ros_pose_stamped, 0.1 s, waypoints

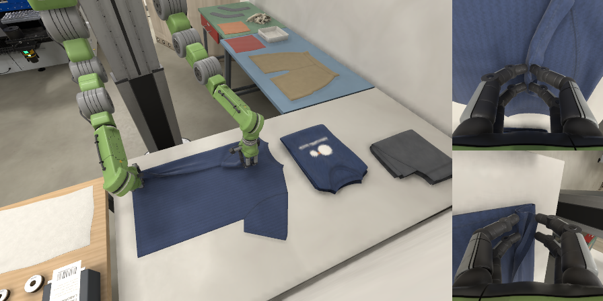R 453 -239 42, -60 12 -79, -78 14 61, 25, tips 18 -21 147, 18 20 146, -18 20 146, -18 -21 147. L 656 223 40, 0 0 -100, -98 19 0, 0, tips 19 9 144, 18 -7 144, -18 -8 144, -18 8 144. Base. Camera 1076 -152 817, -53 33 -78, 54 84 -1
right_pose: {position: {x: 0.4527, y: -0.2387, z: 0.0418}, orientation: {x: 0.604, y: -0.728, z: -0.250, w: 0.205}}
right_gripper: {position: 0.0252}
right_thumb: {thumb_x: 0.0182, thumb_y: -0.0211, thumb_z: 0.1466}
right_index: {index_x: 0.0184, index_y: 0.0201, index_z: 0.1464}
right_middle: {middle_x: -0.0184, middle_y: 0.0195, middle_z: 0.1465}
right_ring: {ring_x: -0.0184, ring_y: -0.0208, ring_z: 0.1466}
left_pose: {position: {x: 0.6563, y: 0.2234, z: 0.0399}, orientation: {x: -0.637, y: 0.771, z: 0.001, w: 0.001}}
left_gripper: {position: 0.0000}
left_thumb: {thumb_x: 0.0186, thumb_y: 0.0088, thumb_z: 0.1441}
left_index: {index_x: 0.0184, index_y: -0.0072, index_z: 0.1435}
left_middle: {middle_x: -0.0184, middle_y: -0.0076, middle_z: 0.1439}
left_ring: {ring_x: -0.0184, ring_y: 0.0079, ring_z: 0.1443}
base: {forward: 0.0000, left: 0.0000, turn_left: 0.000}

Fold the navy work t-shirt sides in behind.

right_pose: {position: {x: 0.4519, y: -0.2377, z: 0.0433}, orientation: {x: 0.604, y: -0.729, z: -0.248, w: 0.205}}
right_gripper: {position: 0.0326}
right_thumb: {thumb_x: 0.0182, thumb_y: -0.0254, thumb_z: 0.1467}
right_index: {index_x: 0.0184, index_y: 0.0253, index_z: 0.1463}
right_middle: {middle_x: -0.0184, middle_y: 0.0256, middle_z: 0.1464}
right_ring: {ring_x: -0.0184, ring_y: -0.0257, ring_z: 0.1466}
left_pose: {position: {x: 0.6559, y: 0.2235, z: 0.0400}, orientation: {x: -0.637, y: 0.771, z: 0.002, w: 0.000}}
left_thumb: {thumb_x: 0.0186, thumb_y: -0.0138, thumb_z: 0.1311}
left_index: {index_x: 0.0184, index_y: 0.0249, index_z: 0.1225}
left_middle: {middle_x: -0.0184, middle_y: 0.0254, middle_z: 0.1219}
left_ring: {ring_x: -0.0184, ring_y: -0.0260, ring_z: 0.1222}
base: {forward: 0.0004, left: 0.0000, turn_left: 0.000}
